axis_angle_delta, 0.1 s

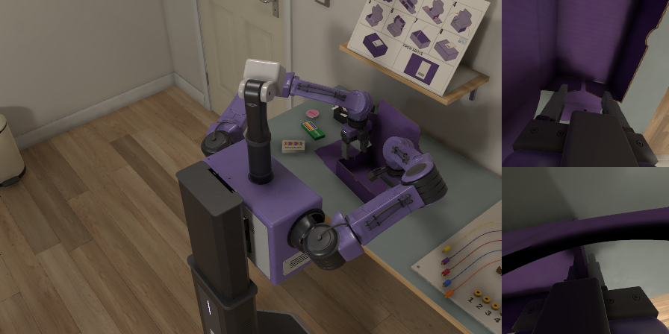R 515 -79 808, 1 -5 -100, -13 -99 5, 14. L 541 141 862, 0 0 -100, -99 12 0, 66. Base. Camera -569 -929 2125, 40 64 -65, 82 -57 -6

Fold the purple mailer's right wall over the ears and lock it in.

right position: 0.1 -0.4 -0.8; rotation: -0.88 0.48 -0.06 2.0; gripper: 0.0
left position: 0.1 0.1 -1.2; rotation: 0.14 0.97 -0.20 0.5; gripper: 6.6
base: 0.0 0.0 0.0
